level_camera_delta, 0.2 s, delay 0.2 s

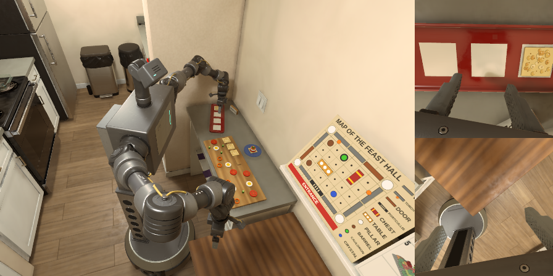R 84 956 448, 0 100 0, -19 0 -98, 110. L 156 1151 1545, 0 100 1, 26 -1 96, 61. Base. Camera 1217, 3 69 72, 100 -4 0

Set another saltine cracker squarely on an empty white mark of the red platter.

R501500500 L520500396499526501500 B500500500
